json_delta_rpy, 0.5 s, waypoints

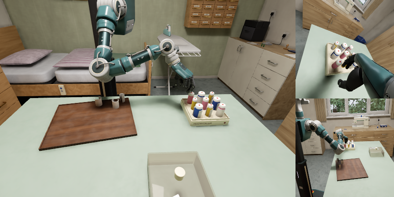R 495 -297 122, 1 0 -100, 97 -26 1, 43, tips 15 18 124, 23 76 126, 6 76 125, -10 40 66, -21 39 59. Base. Camera 473 -997 487, -19 82 -54, 97 24 3

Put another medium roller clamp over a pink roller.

{"arm": {"position": {"x": -185.2, "y": -54.2, "z": -1.8}, "rotation": {"roll": 0.2, "pitch": 0.6, "yaw": 7.0}, "thumb": {"thumb_x": 0.3, "thumb_y": -0.2, "thumb_z": 0.0}, "index": {"index_x": 0.0, "index_y": 0.1, "index_z": 0.0}, "middle": {"middle_x": 0.0, "middle_y": 0.1, "middle_z": 0.0}, "ring": {"ring_x": -0.1, "ring_y": -0.1, "ring_z": 0.0}, "little": {"little_x": 0.1, "little_y": 0.2, "little_z": 0.0}}, "base": {"forward": 0.0, "left": 0.1, "turn_left": 0.0}}
